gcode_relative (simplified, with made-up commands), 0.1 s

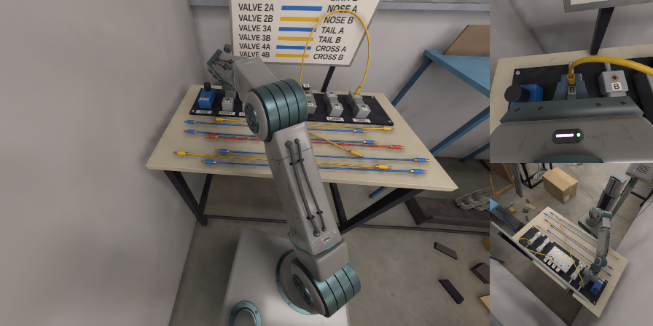R 709 413 71, 73 11 -67, 15 -99 -1, 13. Base. Camera -4 168 454, 59 14 -79, 24 -97 0

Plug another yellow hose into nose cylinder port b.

G91 G1 X0.0 Y0.0 Z0.0 A0.0 B0.0 C0.0 S0.0
